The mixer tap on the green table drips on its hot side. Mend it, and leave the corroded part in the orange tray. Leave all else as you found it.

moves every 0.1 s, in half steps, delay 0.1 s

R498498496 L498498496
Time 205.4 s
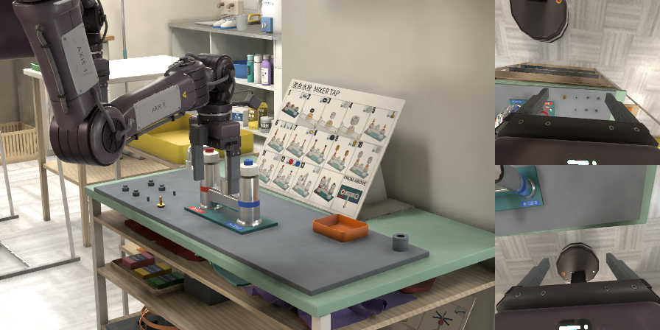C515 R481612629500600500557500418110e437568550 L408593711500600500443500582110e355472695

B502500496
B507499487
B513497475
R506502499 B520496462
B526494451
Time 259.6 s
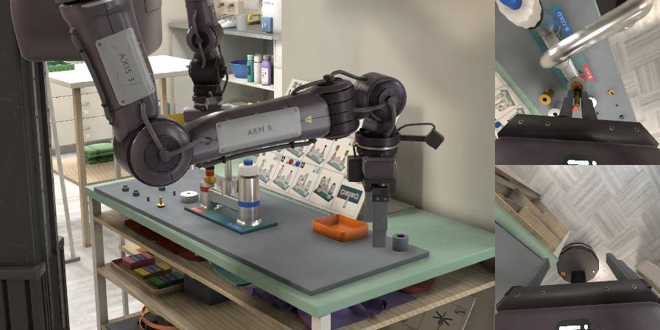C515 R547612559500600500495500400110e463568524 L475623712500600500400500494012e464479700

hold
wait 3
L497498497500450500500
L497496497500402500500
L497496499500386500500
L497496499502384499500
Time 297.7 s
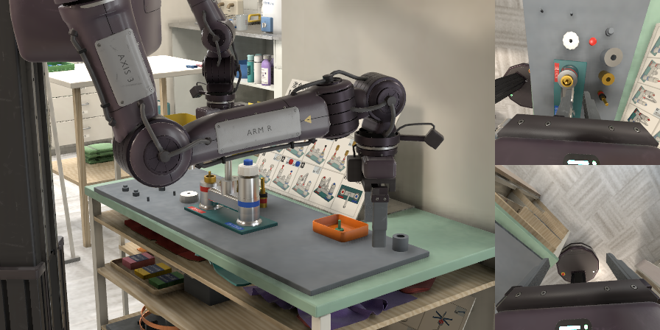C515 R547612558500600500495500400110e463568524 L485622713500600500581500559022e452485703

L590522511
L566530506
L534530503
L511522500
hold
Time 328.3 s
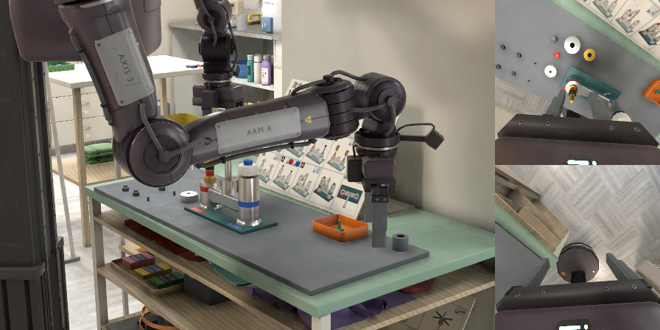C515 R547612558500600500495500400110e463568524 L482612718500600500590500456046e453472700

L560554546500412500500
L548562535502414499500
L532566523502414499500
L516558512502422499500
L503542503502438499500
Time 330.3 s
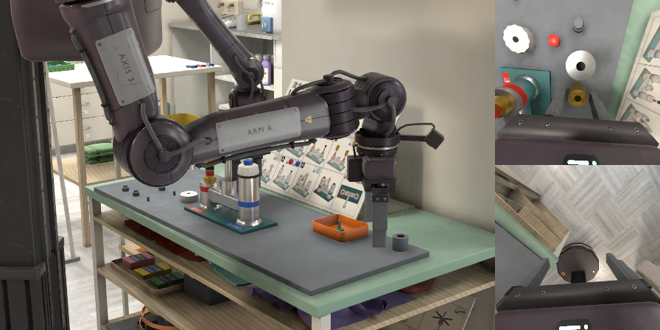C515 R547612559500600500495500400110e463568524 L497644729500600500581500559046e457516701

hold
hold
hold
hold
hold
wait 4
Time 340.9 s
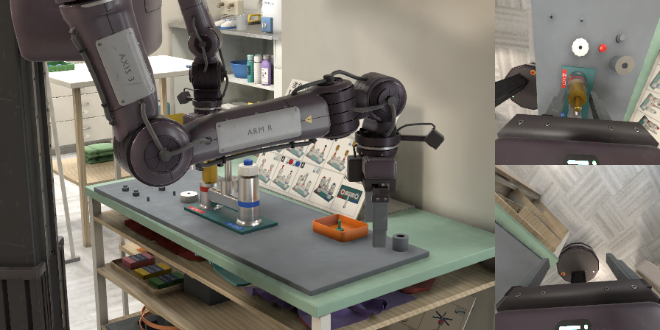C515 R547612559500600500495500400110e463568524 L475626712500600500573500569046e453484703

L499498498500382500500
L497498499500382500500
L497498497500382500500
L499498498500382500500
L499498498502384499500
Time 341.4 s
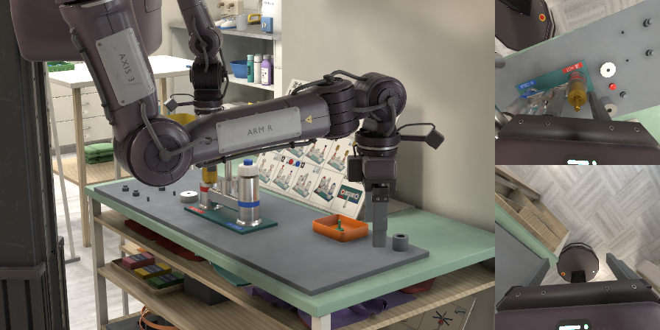C515 R547612559500600500495500400110e463568524 L475626712500600500470500595046e451484703

L497498497502382499500
L497498497499390498477
L497498499499432498500
L500498500500478500500
hold
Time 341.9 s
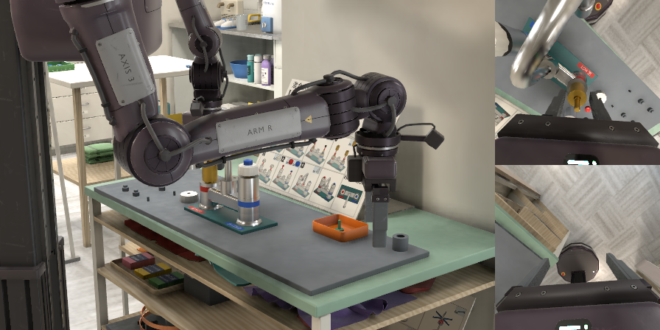C515 R547612559500600500495500400110e463568524 L475626712500600500405500530046e449485703

L499498498500500500500
L497498497
hold
hold
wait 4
L496498495500550500500
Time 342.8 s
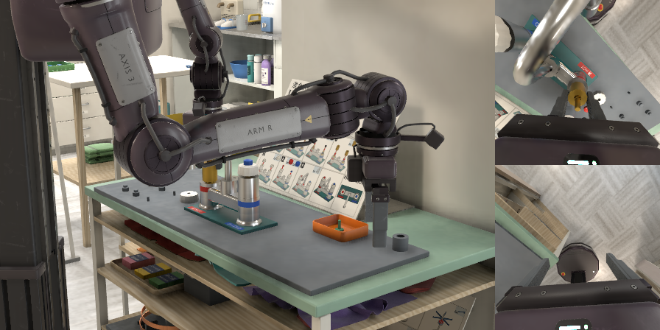C515 R547612559500600500495500400110e463568524 L475626712500600500404500528034e449485703

L497498497500600500500
L497498497500616500500
L497498497500618500500
L497498497500618500500
L497498497500618500500
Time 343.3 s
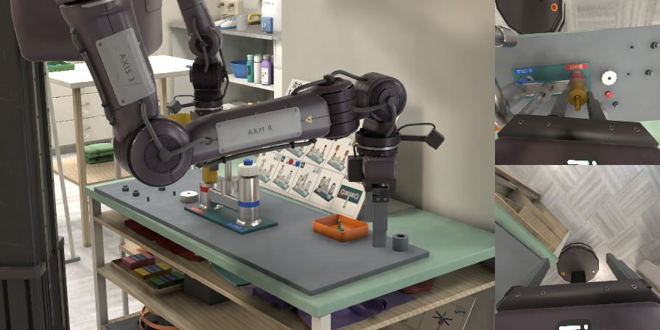C515 R547612559500600500495500400110e463568524 L475626712500600500466500594034e451484703

L497498497500618500500
L495498498500618500500
L495498498500616500500
L495498498500616500500
L495498498500618500500
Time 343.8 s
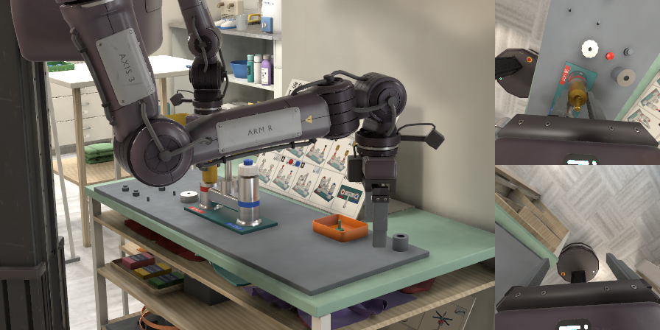C515 R547612559500600500495500400110e463568524 L475626712500600500569500572034e453484703

L497498497500618500500
L497498499500618500500
L497498499500616500500e498504501
L497498499500616500500
L497498499500618500500
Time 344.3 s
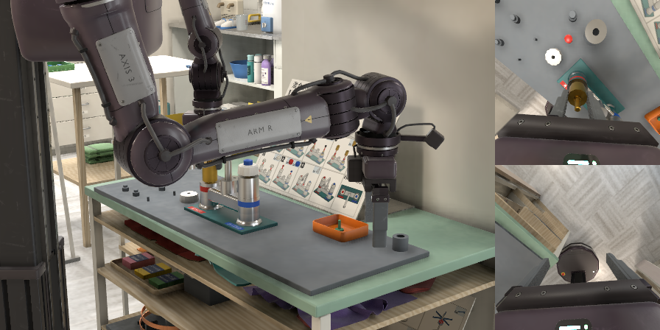C515 R547612559500600500495500400110e463568524 L475626712500600499595500469034e454483703

L497498499500618500500
L497498499500616500500
L497498499500618500500
L499498498500618500500
L498498496500618500500
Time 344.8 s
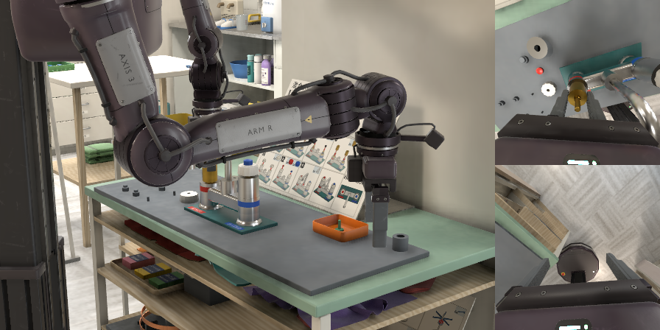C515 R547612559500600500495500400110e463568524 L474626712500600499514500401034e456483703

L498498496500618500500
L498498496500616500500
L498498496500616500500
L498498496500618500500
L498498496500610500512
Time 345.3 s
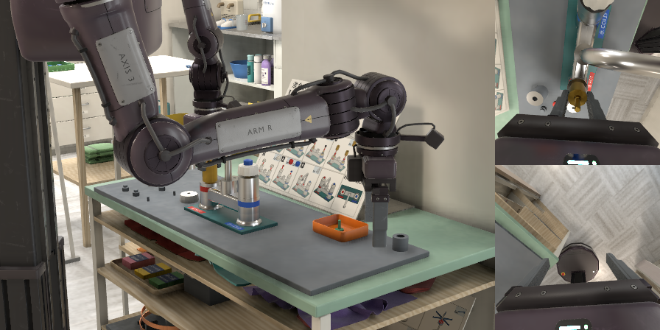C515 R547612559500600500495500400110e463568524 L475626712500600500417500444034e459482702

L498498496500568500500
L498498496500524500500
hold
hold
L497498499
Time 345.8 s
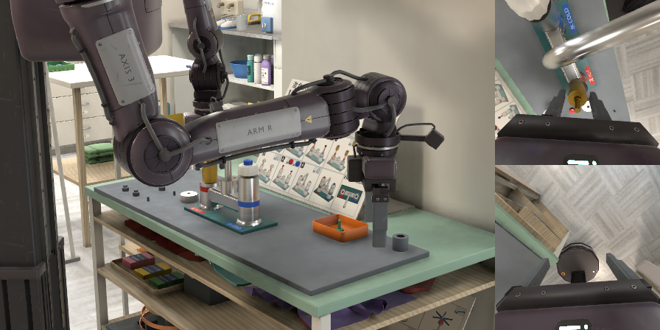C515 R547612559500600500495500400110e463568524 L475626712500600500401500483046e461482702

L497498499500492500500
L497498499500450500500
L497498499500404500500
L497498499502386499500
L497498499502384499500
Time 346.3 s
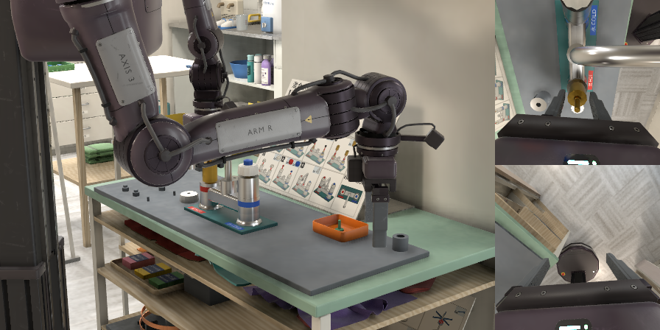C515 R547612559500600500495500400110e463568524 L475626712499600500421499439046e459482702

L497498497500382500500
L498498496500382500500
L499498498500382500500
L497498499502382499500
L497498499502382499500
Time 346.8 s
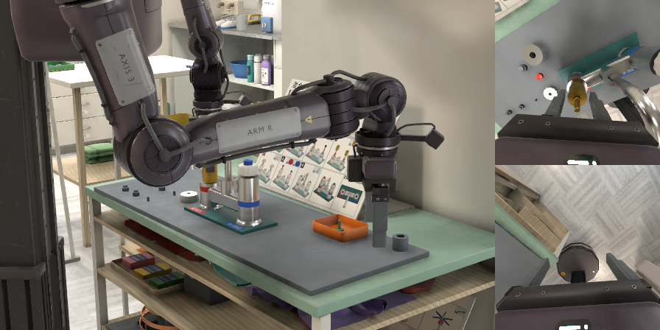C515 R547612559500600500495500400110e463568524 L475626712499600499521500402046e456483702

L498498496499382498500
L497498499500384500500
L497498499500384500500
L499498498502382499500
L498498496500382500500
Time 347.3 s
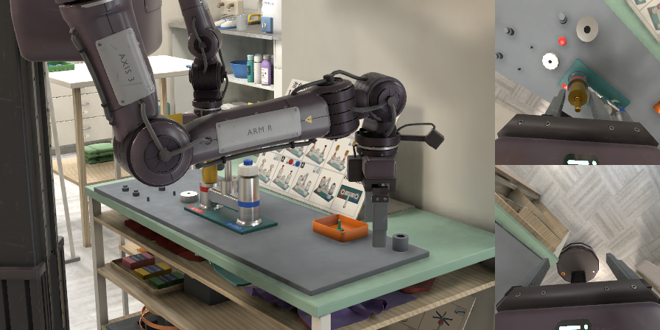C515 R547612559500600500495500400110e463568524 L475626712500600500597500476046e454484703

L497498497500384500500
L497498499500382500500
L497498499500382500500
L499498498500384500500
L498500496500382500500
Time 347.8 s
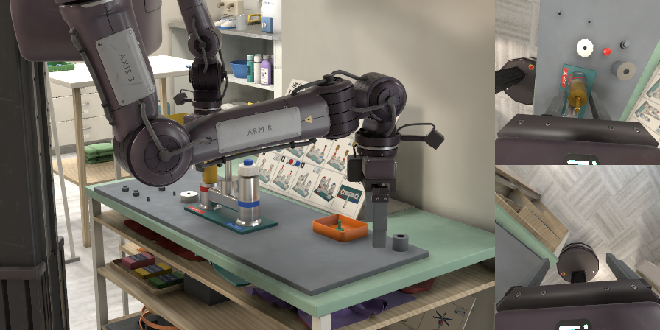C515 R547612559500600500495500400110e463568524 L475626712500600500564500577046e452484703

L497498497500382500500
L497498499500382500500
L497498499500382500500
L499498498500384500500
L497498499500384500500
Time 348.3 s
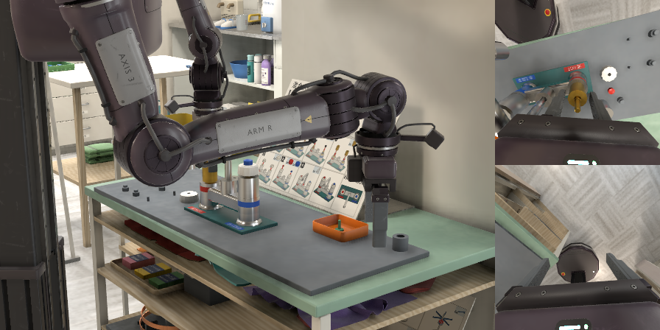C515 R547612559500600500495500400110e463568524 L475626712500600500458500591046e451485703

L497498499502382499500
L497498497502390499477
L498498496500432500500
hold
hold
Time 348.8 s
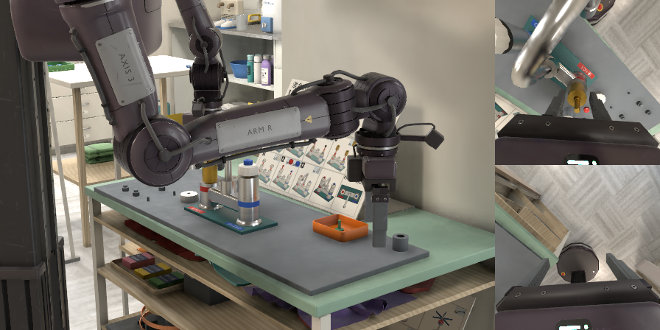C515 R547612559500600500495500400110e463568524 L475626712499600500404499528046e449485703

L497498499500500500500
hold
hold
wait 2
L497498499500550500500
L497498499500600500500
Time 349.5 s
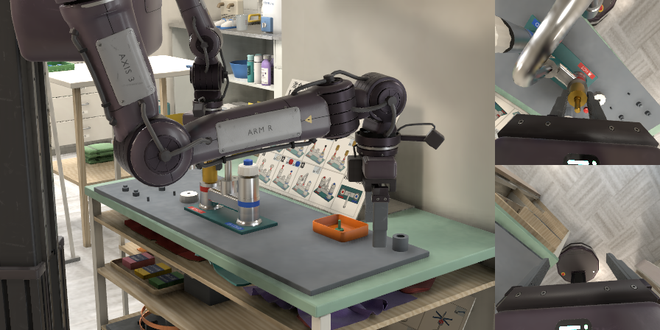C515 R547612559500600500495500400110e463568524 L475626712499600500405500533035e449485703

L497498499500616500500
L497498499500616500500
L497498499500616500500
L499498498500618500500
L499498498500618500500
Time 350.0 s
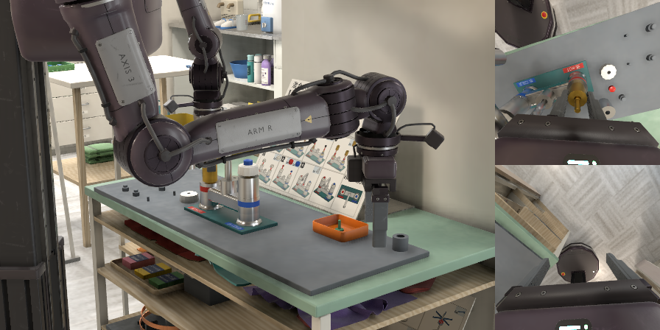C515 R547612559500600500495500400110e463568524 L475626712500600500486500599035e451485703

L499498498500618500500
L498498496500618500500
L498498496500616500500
L498498496500618500500
L498498496500618500500
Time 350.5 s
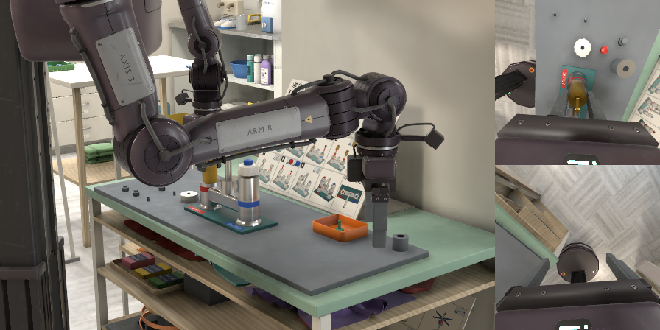C515 R547612559500600500495500400110e463568524 L475626712500600500583500556035e453484703

L498498496500618500500
L498498495500618500500
L496498495500618500500
L496498495501618502500
L496498495501616502500
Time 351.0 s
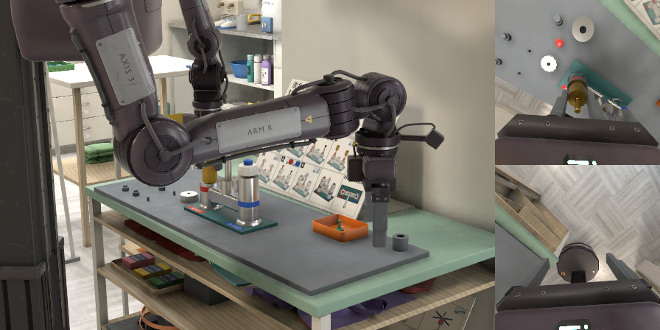C515 R547612559500600500495500400110e463568524 L475626712500600500586500449035e455483703

L496498495500616500500
L496498495501618502500
L496498495501618502500
L497498497500618500500e498504501
L495498498500618500500
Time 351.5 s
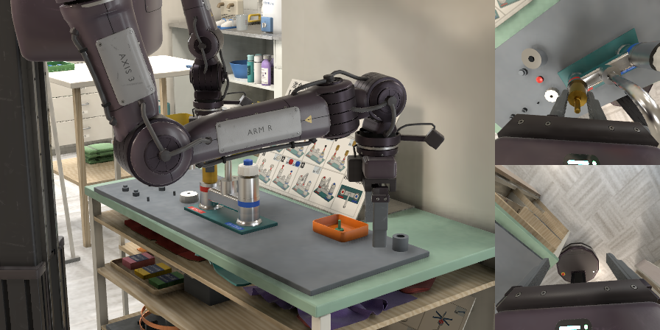C515 R547612559500600500495500400110e463568524 L475627712500600500492500400035e457483702

L495498498500618500500
L495498498500616500500
L497498497500618500500
L497498499500610500511
L497498499500568500500
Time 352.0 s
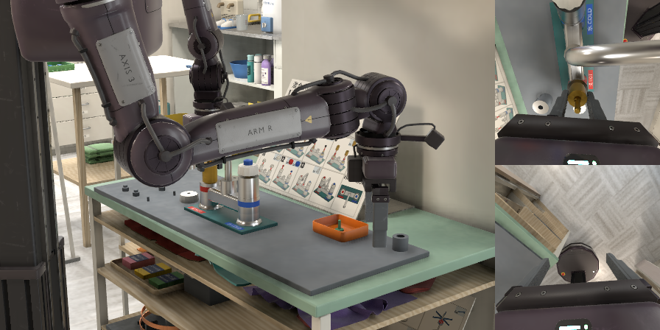C515 R547612559500600500495500400110e463568524 L475627712500600500407500464035e459483702

hold
L497498499
L497498499500492500500
L497498499500452500500
L497498499502408499500
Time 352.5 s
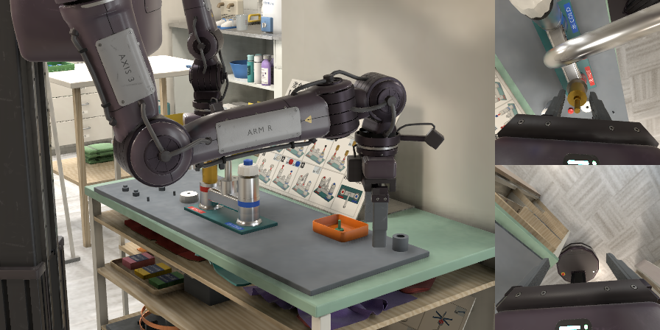C515 R547612559500600500495500400110e463568524 L474627712500600500403499475046e460483702

L499498498502390499500
L498498496500386500500
L498498496500386500500
L497498499500388500500
L497498499500388500500
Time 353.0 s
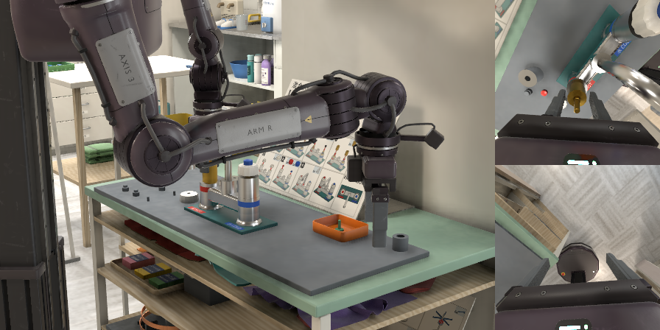C515 R547612559500600500495500400110e463568524 L475627712499600500473500404046e457483702

L497498499502386499500
L497498499502386499500
L498498496500388500500
L498498496499388498500
L497498499502386499500
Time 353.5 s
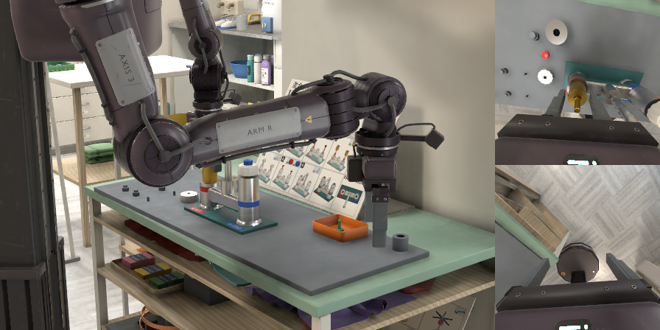C515 R547612559500600500495500400110e463568524 L475627712500600499572500431046e455484703

L497498499500386500500
L498498496500386500500
L497498499500386500500
L499498498500388500500
L497498499500388500500
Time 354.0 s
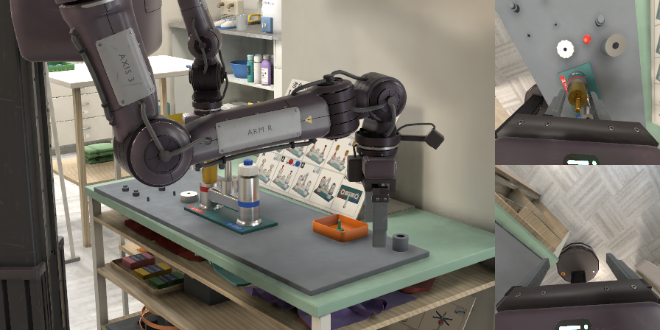C515 R547612559500600500495500400110e463568524 L474627712500600500595500532046e453484703

L499498498500386500500
L497498497500386500500
L497498497500386500500
L497498499500386500500
L499498498500388500500
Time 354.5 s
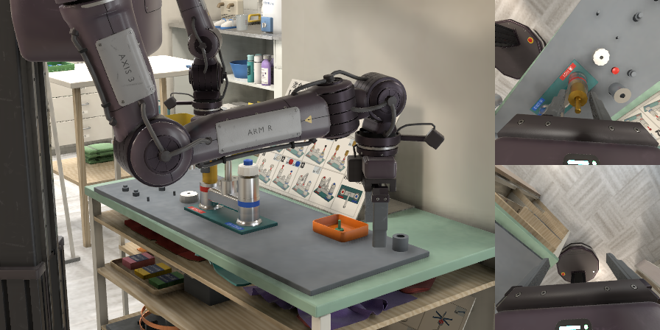C515 R547612559500600500495500400110e463568524 L475627712500600500517500599046e451485703

L497498499500388500500
L497498499500386500500
L497498499502386499500
L497498497502396499477
L498498496500434500500
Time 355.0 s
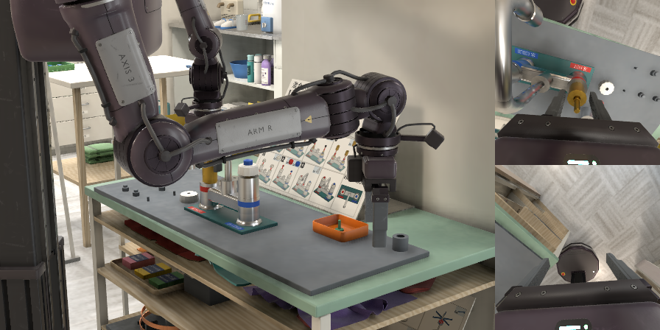C515 R547612559500600500495500400110e463568524 L474627712500600500421500562046e450485703

L499498498
hold
hold
hold
hold
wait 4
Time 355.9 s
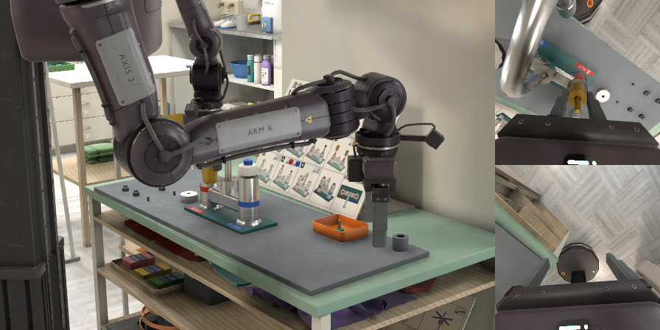C515 R547612559500600500495500400110e463568524 L475627712500600500411500546035e449486703

hold
L498498501500544500500
L498498501500588500500
L498498501500604500500
L498498501500606500500
L497498499500604500500
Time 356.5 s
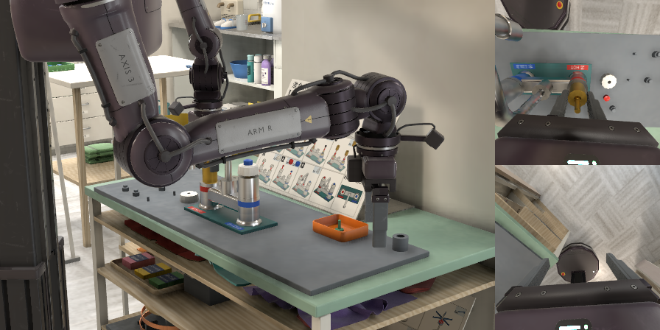C515 R547612558500600500495500400110e463568524 L475627712500600500455500589035e450485703

L497498499500604500500
L497498499500606500500
L497498499500606500500
L497498499500604500500
L497498499500604500500
